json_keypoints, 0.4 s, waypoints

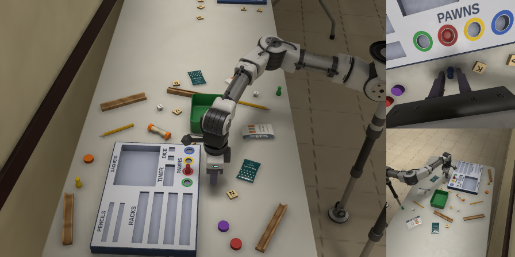R 762 260 31, 0 0 -100, 1 -100 0, 28. Base. Camera 797 1136 1056, 2 -73 -69, -100 -4 1
{"arm": {"points": [761.9, 260.0, 150.8, 761.7, 284.0, 30.8, 762.2, 236.4, 30.8]}, "base": [0.0, 0.0, 0.000]}

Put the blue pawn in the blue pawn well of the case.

{"arm": {"points": [761.9, 260.0, 150.9, 761.7, 270.2, 31.0, 762.0, 250.2, 30.9]}, "base": [-0.2, -0.3, 0.000]}
